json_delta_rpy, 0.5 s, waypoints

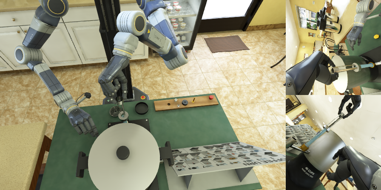R 568 -82 186, 68 41 -61, 39 50 77, 30, tips 15 15 124, 15 78 125, 7 44 74, -10 40 66, -21 39 59. L 539 54 399, 54 22 -81, -39 92 -1, 10, tips 15 -29 124, 15 -63 125, 7 -45 62, -10 -43 56, -22 -42 51. Base. Camera 830 113 807, -59 4 -81, 10 100 -2

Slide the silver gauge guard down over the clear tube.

{"right": {"position": {"x": 0.1, "y": 0.0, "z": -0.1}, "grip": 0.31, "thumb": {"thumb_x": 0.1, "thumb_y": 0.8, "thumb_z": 0.0}, "index": {"index_x": 0.0, "index_y": -0.4, "index_z": 0.0}, "middle": {"middle_x": 0.0, "middle_y": 0.0, "middle_z": 0.1}, "ring": {"ring_x": -0.1, "ring_y": -0.1, "ring_z": 0.0}, "little": {"little_x": 0.1, "little_y": 0.3, "little_z": -0.9}}, "left": {"position": {"x": -0.5, "y": 0.2, "z": -5.1}, "grip": 0.00, "thumb": {"thumb_x": 0.7, "thumb_y": -12.9, "thumb_z": -3.7}, "index": {"index_x": 1.9, "index_y": 12.2, "index_z": -3.7}, "middle": {"middle_x": 0.0, "middle_y": -0.1, "middle_z": 0.1}, "ring": {"ring_x": -0.1, "ring_y": -0.3, "ring_z": -0.2}, "little": {"little_x": 0.5, "little_y": 0.4, "little_z": 0.9}}, "base": {"forward": 0.0, "left": 0.1, "turn_left": 0.0}}
